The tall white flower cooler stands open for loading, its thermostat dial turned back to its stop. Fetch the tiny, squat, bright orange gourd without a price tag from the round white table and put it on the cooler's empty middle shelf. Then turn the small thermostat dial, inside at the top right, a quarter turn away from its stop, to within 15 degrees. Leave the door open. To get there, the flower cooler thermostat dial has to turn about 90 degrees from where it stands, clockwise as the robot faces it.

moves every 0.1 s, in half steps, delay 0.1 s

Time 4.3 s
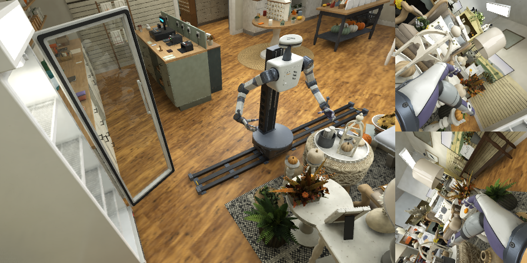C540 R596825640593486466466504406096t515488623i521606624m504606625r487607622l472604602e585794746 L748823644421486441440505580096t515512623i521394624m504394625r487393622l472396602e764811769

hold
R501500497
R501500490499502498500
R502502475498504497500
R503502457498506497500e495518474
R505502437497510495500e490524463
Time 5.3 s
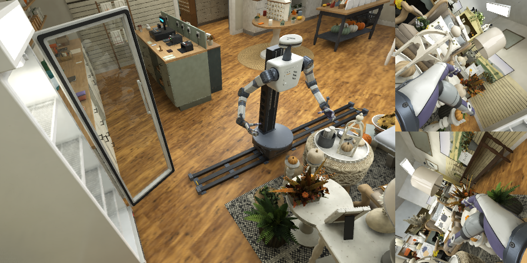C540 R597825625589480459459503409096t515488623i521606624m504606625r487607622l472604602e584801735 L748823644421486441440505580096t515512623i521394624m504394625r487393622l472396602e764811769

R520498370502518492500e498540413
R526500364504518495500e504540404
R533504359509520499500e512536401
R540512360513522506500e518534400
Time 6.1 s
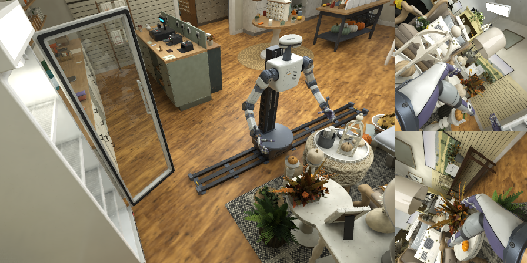C540 R611829566575487435436511424096t515488623i521606624m504606625r487607622l472604602e589816695 L748823643421486441440505580096t515512623i521394624m504394625r487393622l472396602e764811769

R597540392530508542500
R601534403529502545500e563502399
R599522414531498547500e564494404
R603512423532492549500e566486404
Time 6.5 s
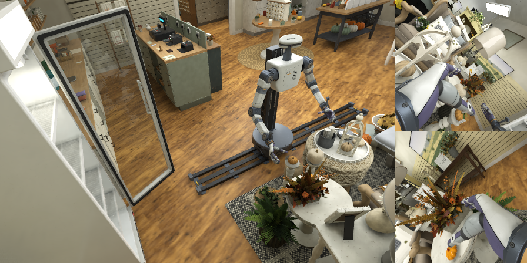C540 R629838544570520431429506430096t515488623i521606624m504606625r487607622l472604602e601819674 L748823643421486441440505580096t515512623i521394624m504394625r487393622l472396602e764811769

R598500434529490548500e561478407
R593492444528488546500e559472414
R582484454527486545500e555466419
R572476465526484543500e550462427
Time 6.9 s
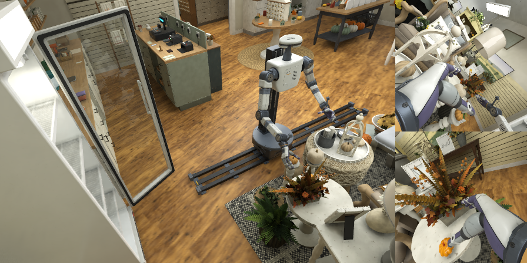C540 R650841530561555443433497426096t515488623i521606624m504606625r487607622l472604602e614815655 L748823643421486441440505580096t515512623i521394624m504394625r487393622l472396602e764811769

R562470471523484540500e547458433
R553468480521486536500e542460444
R545468485519486533500e537460450
R534468490516488528500e530464459
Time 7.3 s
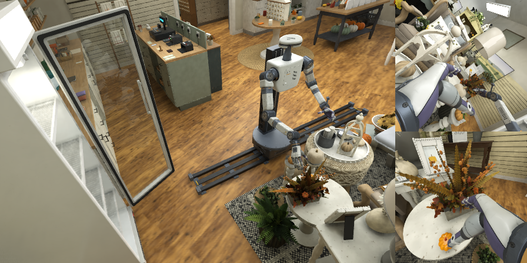C540 R663836524547579460443493418096t515488623i521606624m504606625r487607622l472604602e624806641 L748823643421486441440505580096t515512623i521394624m504394625r487393622l472396602e764811769

R526470493513490523500e524468468
R521474496510492520500e521474474
R513482498507494514500
R508488497505496508500
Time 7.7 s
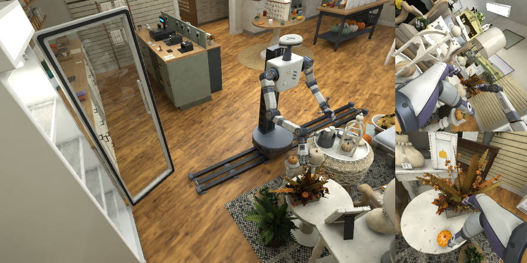C540 R668831523536589471450492414096t515488623i521606624m504606625r487607622l472604602e629800634 L748823644421486441440505580096t515512623i521394624m504394625r487393622l472396602e764811769

R503494498502498503500
hold
hold
R498502501
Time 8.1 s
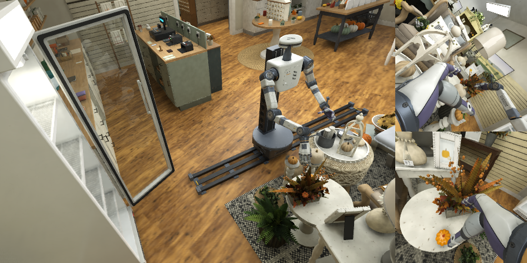C540 R669829523531591474453492412096t515488623i521606624m504606625r487607622l472604602e631798632 L748823643421486441440505580096t515512623i521394624m504394625r487393622l472396602e764811769

R498506501 L500498500
R500512500e501514502 Le505508504
R500520500e500522500 Le509516506
R500528500e500530500 Le512520507
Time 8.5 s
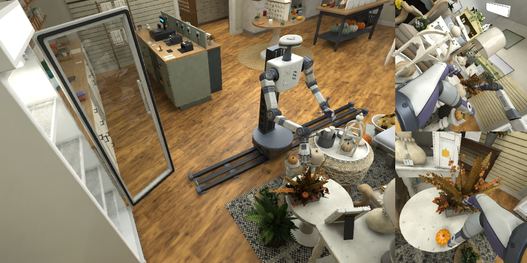C540 R669831523532591474453492412096t515488623i521606624m504606625r487607622l472604602e631799632 L748823644421486441440505580096t515512623i521394624m504394625r487393622l472396602e764812769

R500530500e500532500 Le514522507
R500536500e500538500 Le514526507
R500540500e500542500 Le517528508
R500542500e500542500 Le519528507
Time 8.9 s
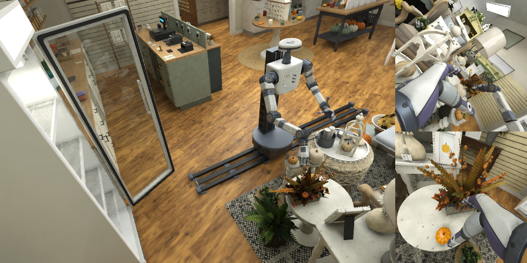C540 R669838523532591474453492412096t515488623i521606624m504606625r487607622l472604602e631806633 L748823643421486441440505580096t515512623i521394624m504394625r487393622l472396602e767816770

R500542500e500542500 Le519528507
R500540500e500542500 Le518528505
R500538500e500540500 Le517528504
R500534500e500536500 L500500500e516524502
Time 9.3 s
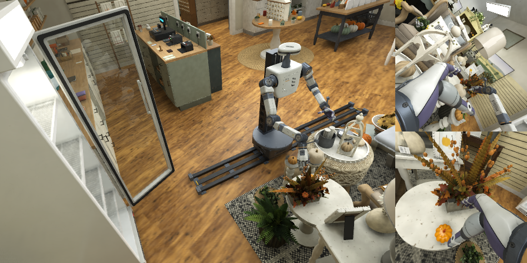C540 R669846523532591474453492412096t515488623i521606624m504606625r487607622l472604602e631815633 L748823643421486441440505580096t515512623i521394624m504394625r487393622l472396602e771822772

R502530499e500528500 Le513520501
R500522500e500522500 L500500500e510516501
R500516500e500516500 L500502500e506512501
hold
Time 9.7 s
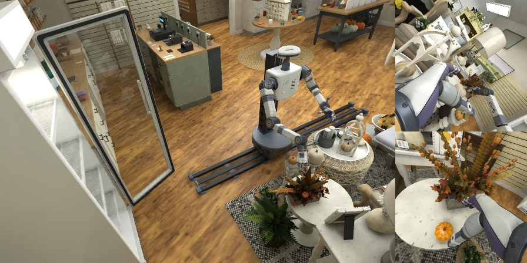C540 R669851523532591474453492412096t515488623i521606624m504606625r487607622l472604602e631821632 L748823643421486441440505580096t515512623i521394624m504394625r487393622l472396602e774826772

hold
hold
R500502500
hold
Rt500502501i500498501m500498500r500498500l500498501
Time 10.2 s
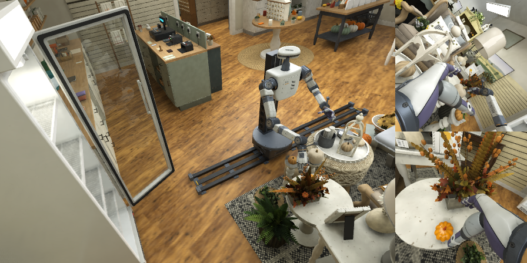C540 R669852523532591474453492412096t515488623i521606624m504606625r487607622l472604602e631822632 L748823643421486441440505580096t515512623i521394624m504394625r487393622l472396602e774827772

R506510501t500504501m500499500r500497500
R513522501t500501500i500499500m500499500r500499500l500499500
R523536499t500501500i500499500m500498500r500499500l500500501 L500500500
R529544498
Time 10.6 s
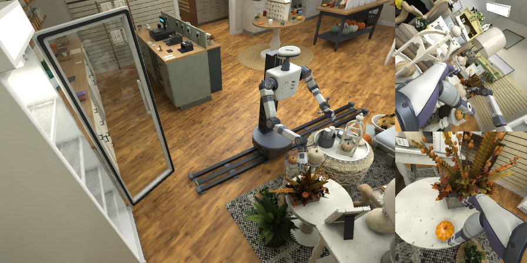C540 R670854523532591474453492412096t515491624i521604625m504605625r488604622l472602603e632822633 L748823643421486441440505580096t515512623i521394624m504394625r487393622l472396602e774827772

R532554498
R533562500
R528560499
R519556497
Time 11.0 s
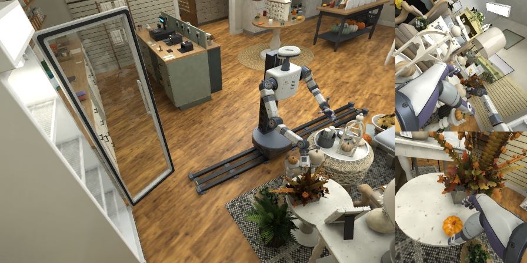C540 R677865523532591474453492412096t515491624i521603625m504603625r488604622l472601604e637821632 L748823643421486441440505580096t515512623i521394624m504394625r487393622l472396602e774827772

R512550497t500499500
R508542497
R504530499
R502518499
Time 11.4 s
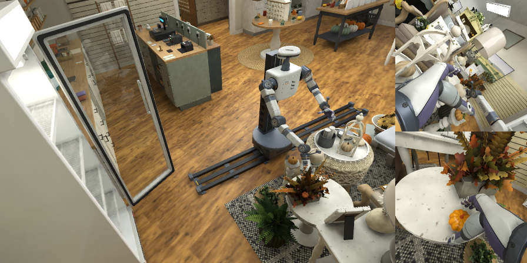C540 R680876522532591474453492412096t515490624i521603625m504603625r488604622l472601604e642817631 L748823643421486441440505580096t515512623i521394624m504394625r487393622l472396602e774827772

R500512500
hold
hold
hold
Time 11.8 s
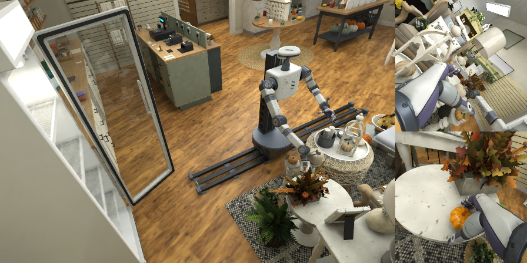C540 R680879522532591474453492412096t515490624i521603625m504603625r488604622l472601604e643816630 L748823643421486441440505580096t515512623i521394624m504394625r487393622l472396602e774827772

Rt501503501i500498501m500498500r500498500l500498501
Rt501506501i500494502m500491501r500491502l498494503
Rt503517503i501491502m499491501r498491502l497494503
Rt501519503i503491502m498495502r496491501l497496502
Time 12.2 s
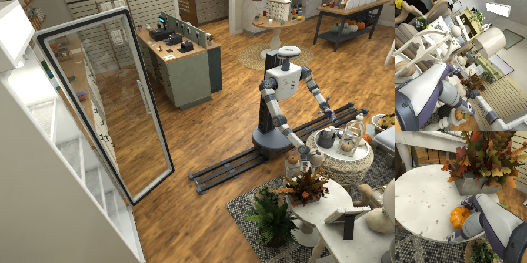C540 R680879522532591474453492412093t516493625i521601626m504600625r488601622l472598606e643816630 L748823643421486441440505580096t515512623i521394624m504394625r487393622l472396602e774827772

Rt501518502i503491502m498496502r497491501l497499501
Rt501518501i502491501m499496502r497491501
R500502500t502517500i500491501m500494501r497491500l499500500
Rt502517500i499491501m500493501r498491500
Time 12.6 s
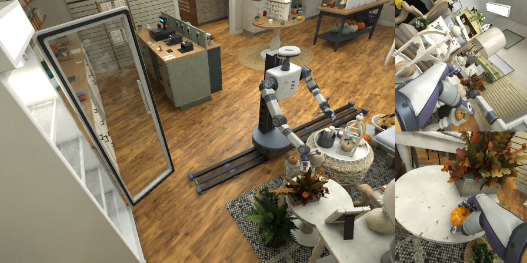C540 R680878522531591474453491412061t518515628i524589628m502593628r484590624l468592608e643816630 L748823644421486441440505580096t515512623i521394624m504394625r487393622l472396602e774827772

Rt501517499m500493500r498491500
Rt499517499r499491500
Rt498517499
Ri499490500
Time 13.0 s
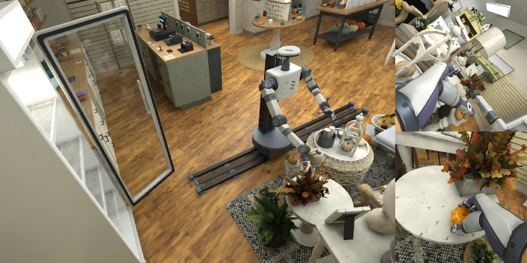C540 R680878522531591474453491412059t518517628i524590628m501592629r482585624l468592608e643816630 L748823644421486441440505580096t515512623i521394624m504394625r487393622l472396602e774827772

R499504503t499518498r500496500
R499494506
R497478507
R491452508
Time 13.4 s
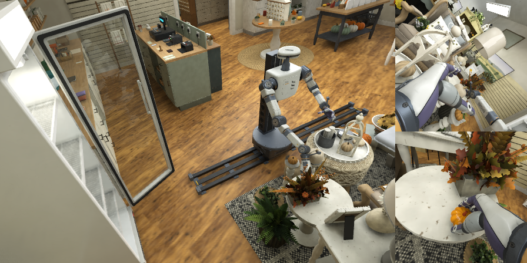C540 R680877522531591474453491412059t517517628i524589628m501592628r481583624l468592608e643817630 L748823643421486441440505580096t515512623i521394624m504394625r487393622l472396602e774827772

R484428513r500495500
R466410522
R451400527r500495500e441530519
R431402530500504500500e437524517
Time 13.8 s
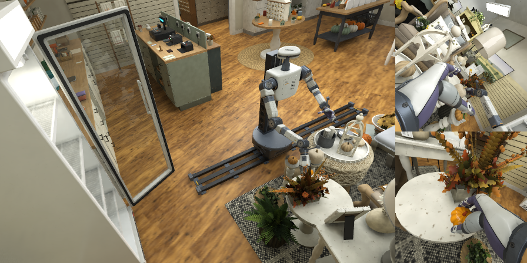C540 R677864525531591474453491412059t517517628i524588628m501592628r481582624l468592608e636823635 L748823643421486441440505580096t515512623i521394624m504394625r487393622l472396602e774827772

R423408531498512501500r500496499e442518517
R411416532498518501500
R405424531497518502500
R397432529497518502500
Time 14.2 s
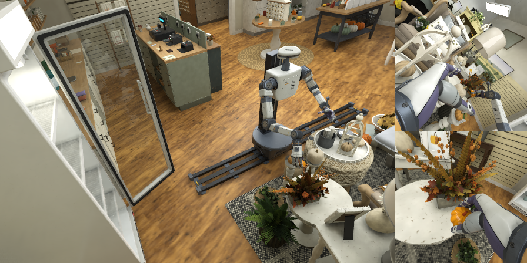C540 R661844531529591471446490416059t517517628i524588628m501592628r481580623l467592608e624828638 L748823644421486441440505580096t515512623i521394624m504394625r487393622l472396602e774827772

R393438529498518501500
R388440530497516499500
R391444530497514499500
R388448530498514501500
